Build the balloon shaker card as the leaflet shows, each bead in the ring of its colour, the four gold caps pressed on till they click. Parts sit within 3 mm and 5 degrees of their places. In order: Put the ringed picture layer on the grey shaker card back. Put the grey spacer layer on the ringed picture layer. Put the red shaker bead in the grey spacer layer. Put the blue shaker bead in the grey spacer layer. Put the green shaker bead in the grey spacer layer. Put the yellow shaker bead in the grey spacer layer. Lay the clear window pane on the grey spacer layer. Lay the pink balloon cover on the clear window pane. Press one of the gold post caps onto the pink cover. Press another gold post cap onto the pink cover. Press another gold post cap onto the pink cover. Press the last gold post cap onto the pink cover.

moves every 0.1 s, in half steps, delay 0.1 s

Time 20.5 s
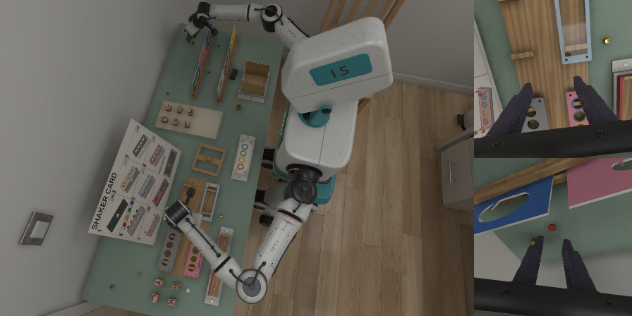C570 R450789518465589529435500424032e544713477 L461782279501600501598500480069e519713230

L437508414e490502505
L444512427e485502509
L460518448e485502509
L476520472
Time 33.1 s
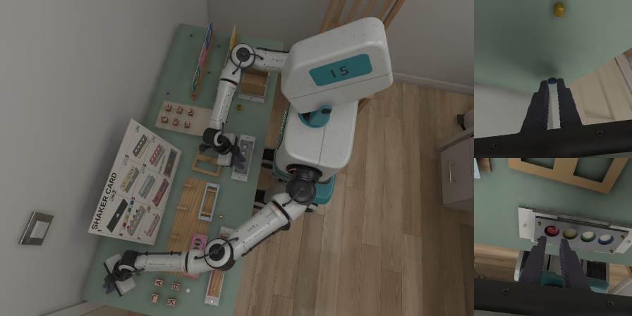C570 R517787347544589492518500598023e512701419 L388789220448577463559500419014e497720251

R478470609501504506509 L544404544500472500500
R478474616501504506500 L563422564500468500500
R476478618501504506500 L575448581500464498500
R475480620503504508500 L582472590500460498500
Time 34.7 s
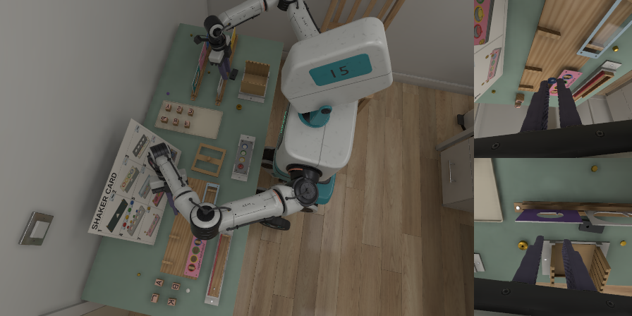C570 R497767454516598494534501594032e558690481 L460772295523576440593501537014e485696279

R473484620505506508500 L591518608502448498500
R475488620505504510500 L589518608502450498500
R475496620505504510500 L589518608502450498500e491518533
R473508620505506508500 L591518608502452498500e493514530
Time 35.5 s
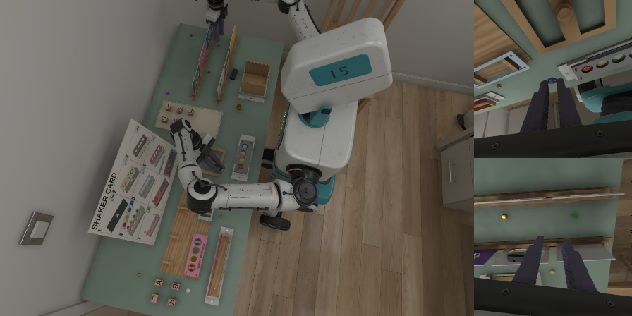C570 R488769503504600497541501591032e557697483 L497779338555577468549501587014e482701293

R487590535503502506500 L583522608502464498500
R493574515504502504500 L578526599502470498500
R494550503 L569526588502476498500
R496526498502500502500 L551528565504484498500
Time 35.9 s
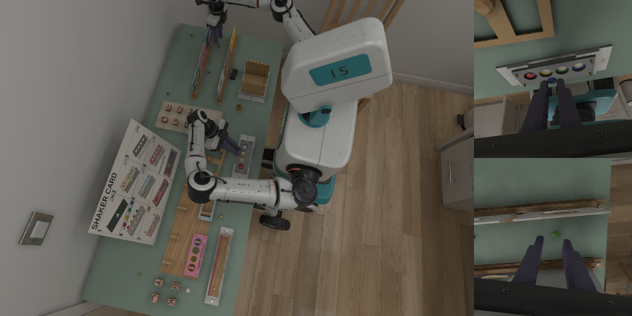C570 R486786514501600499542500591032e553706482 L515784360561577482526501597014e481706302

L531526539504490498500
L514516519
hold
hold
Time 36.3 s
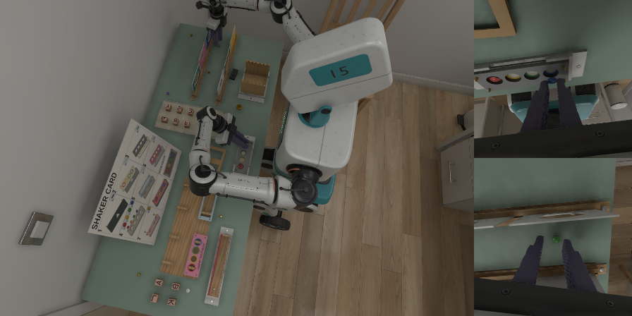C570 R486789513500600500542500591032e553707482 L522788369563577488518500598014e481710307

hold
R504512504 L500510498
R505526508 L498518496
R503532506 L498514498
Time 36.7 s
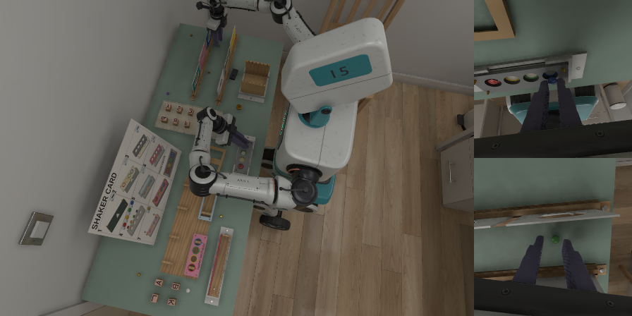C570 R486792514500600500542500591032e553709482 L522790369563577489518499598014e481711307

R502528502 L500508500500500500509e500498502
R502518502 Le502494504
R500510502e498502498
hold
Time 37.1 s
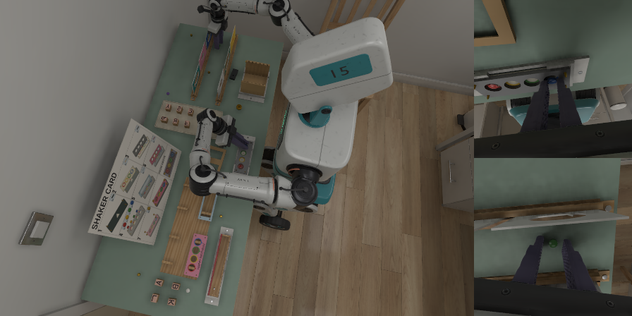C570 R487797515500600500542500591032e552710482 L522792369563577489518499598018e481711307

hold
hold
R500502500500500500480
hold
hold
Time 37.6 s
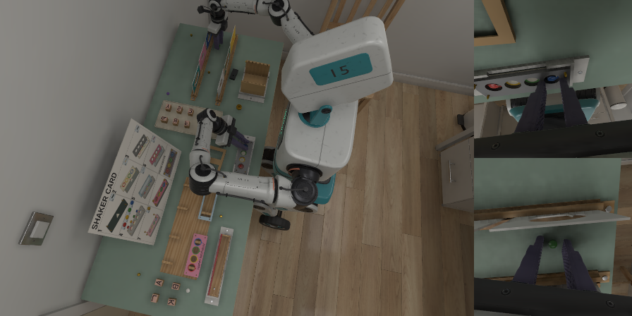C570 R487797515500600500542500591032e552710482 L522791369563577489518500598023e481710307

hold
hold
hold
hold
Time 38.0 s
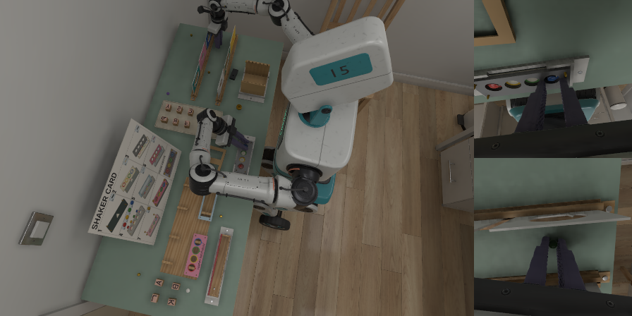C570 R487797515500600500542500591014e552710482 L522791369563577489518499598023e481710307

hold
R500486500 L500486500
R500470500 L496474496500502502500
R500446496 L486470473499512506500
R503424490 L474470450501524510500
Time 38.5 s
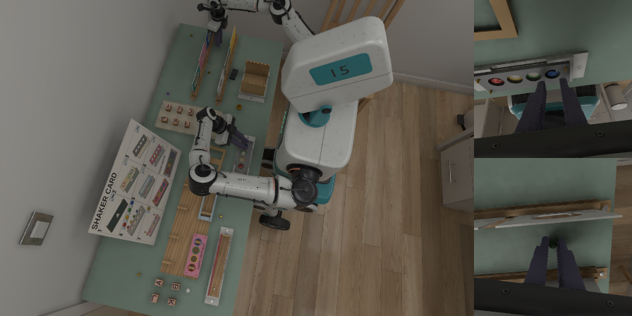C570 R487792515500600500542500591014e552708482 L521788368562577488520500598023e481708307

R509406469 L462478432505536514500
R513404443 L456488424507544517540
R517424417 L456494426508548519540
R523448396 L458496432510548519540
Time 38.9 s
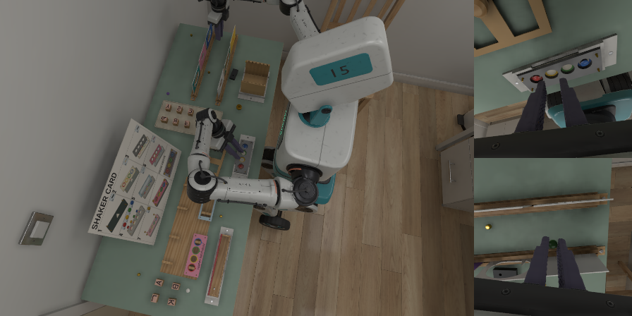C570 R488772505499600501542500591014e560699485 L513784353547585476547499588023e482702300

R526470384e536476507 L459496436511548517540e510468459
R527486380e524482502 L461498440513550517528
R527498378e514490501 L463500445515550515500
R529506378e502490498 L463500445515548513500
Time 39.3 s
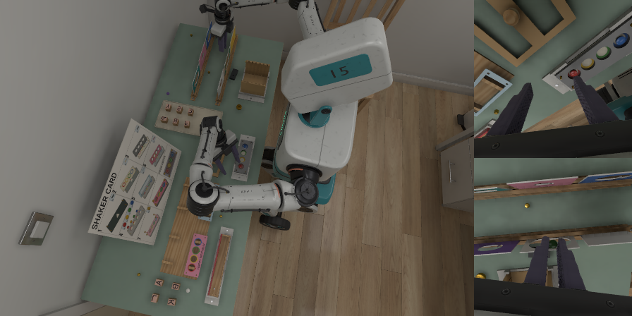C570 R494766480499600501542499591014e568694486 L504783339525593472577499564070e483695289

R527514376 L463498447515548511500
R527518376 L465498447517548510500
R527518376 L465500445519548508500
R527518376 L465502445520548506500
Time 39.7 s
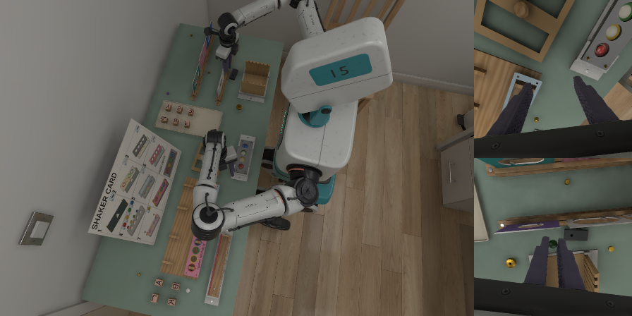C570 R499769453499600501542499591014e567692485 L495783327507598479595500532070e487694272

R527516378e452478474 L463502443520548504500
R527518378e443474465 L461502436518546504500
R527518376e434476456 L462506434518544502500
R527516378e428480448 L465510437516538499500
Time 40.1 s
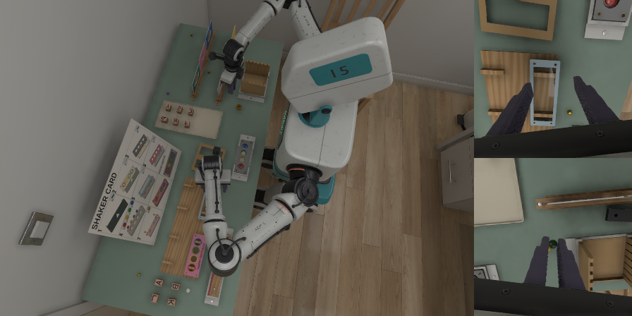C570 R506773422499600501542499591014e552686477 L485784312500600496600500492070e503700244

R527516378e425482437 L474516452508524499500
R527518378e422486425 L484518473504512500500
R525520380e423490415 L491512487
R527520378e428494405 L498504496
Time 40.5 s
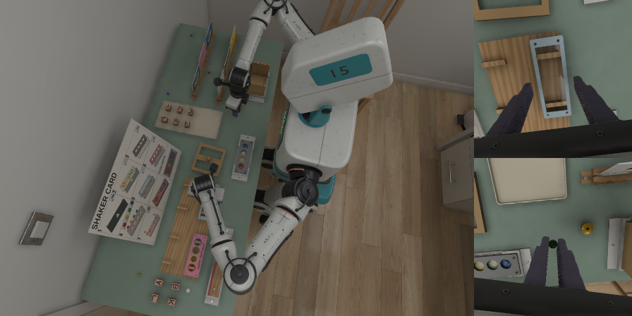C570 R510777399500600501542499591014e539682465 L481787305500600501598500480070e510704237

R527524378e433500398
R524528382e439508392
R522532391e451514397
R520538407
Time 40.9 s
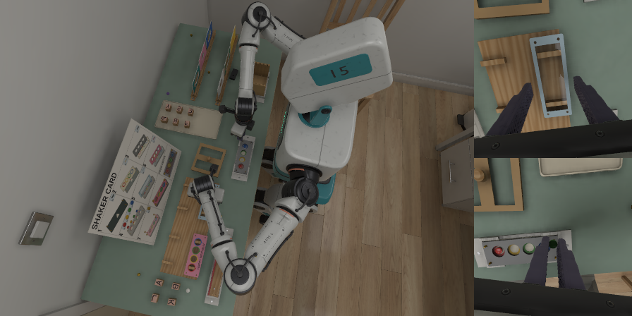C570 R516782372500600501542499591014e523682442 L481787304500600500598500480070e511704237

R512538437
R505534468
R501520490
hold
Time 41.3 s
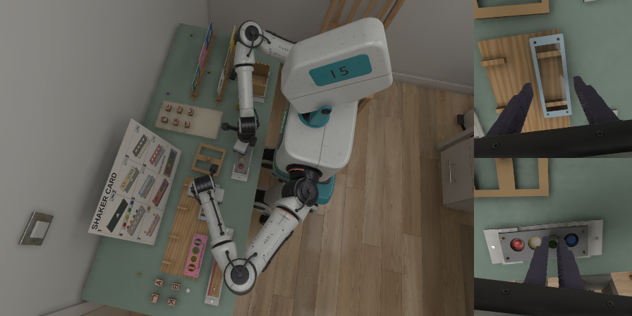C570 R518790361500600501542499591014e517687427 L481787304500600500598500480070e511704237

hold
R502510500
R504518502
R502514502
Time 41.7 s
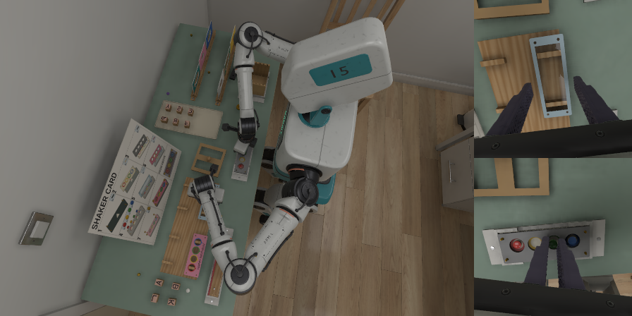C570 R518792361500600500542500591014e516688426 L481787304500600500598500480070e511704237

R500508500500500500509
hold
R500502500
hold
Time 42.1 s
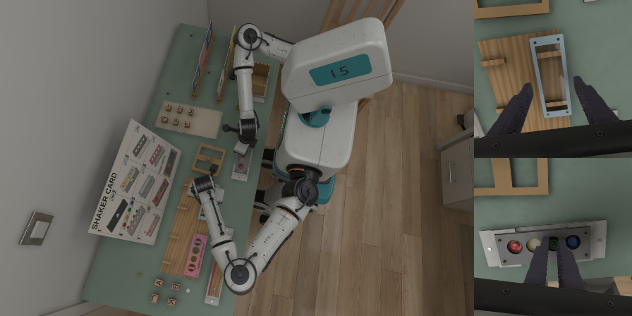C570 R518793361500600500542500591014e516689426 L481787304500600500598500480070e511704237

hold
hold
hold
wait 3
R500488500
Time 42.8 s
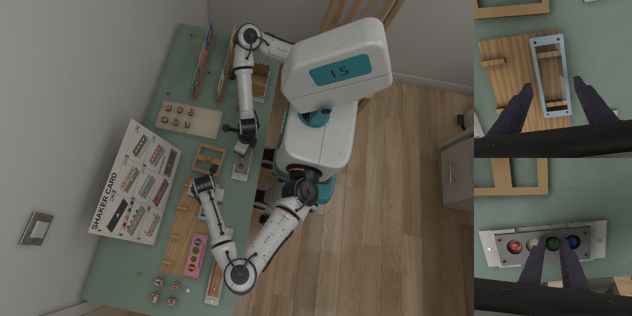C570 R518793361500600500542500591023e516689426 L481787304500600500598500480070e511704237

R500472502
R501450512
R500434528
R501434560
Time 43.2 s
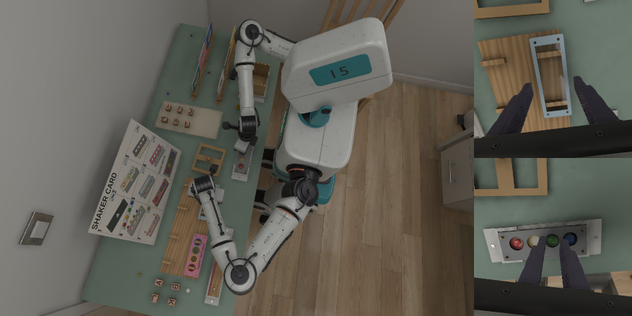C570 R519785363500600500542500591023e519683432 L481787304500600500598500480070e511704237

R502444593500500498509
R502460611
R504474619
R503480621e581500609
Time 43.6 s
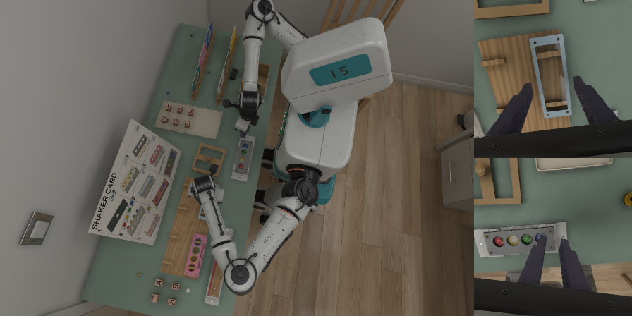C570 R519774380500600499543501591031e529679450 L481787304500600500598500480070e511704237

R501482621e591506602
R501482621e598518593
R503484623e605528584
R503482623
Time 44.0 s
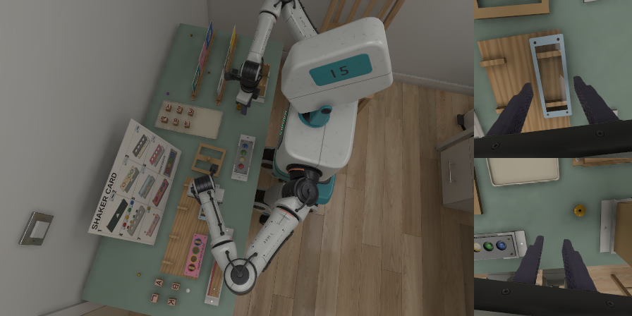C570 R520770407500600499542501591032e550682473 L481787304500600500598500480070e511704237

R503482621
R501482621
R501482623
R501482623
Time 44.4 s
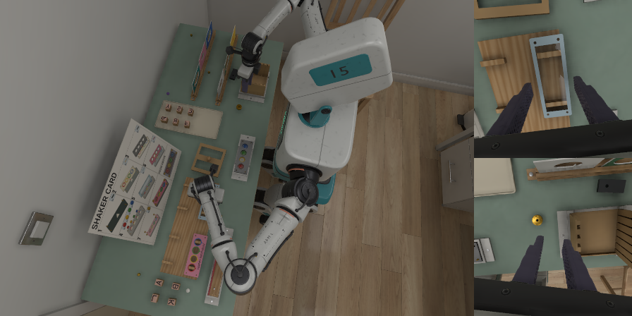C570 R521766433500600499542501591032e574692487 L481787304500600501598500480070e511704237

R501482623e569536514
R501484623e561532509
R501486625e548532506
R501500623e536530503
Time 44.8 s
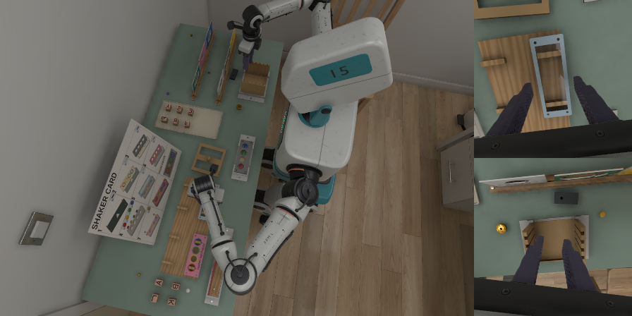C570 R522762460500600499542501591032e591701491 L481787304500600501598500480070e511704237

R502522617e528522500
R502556595
R500588568
R500602540
